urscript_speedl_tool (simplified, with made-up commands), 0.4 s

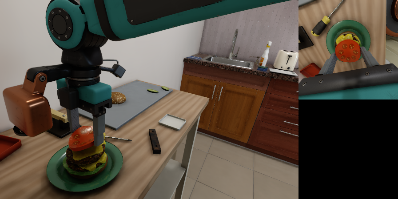R -120 238 343, 0 100 0, 85 0 -53, 67. Camera 331, 3 39 92, 100 -9 0

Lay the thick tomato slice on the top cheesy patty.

speedl(in_tool([0.002, -0.001, 0.045, 0.00, 0.00, 0.00]), a=5)
rq_move(53)
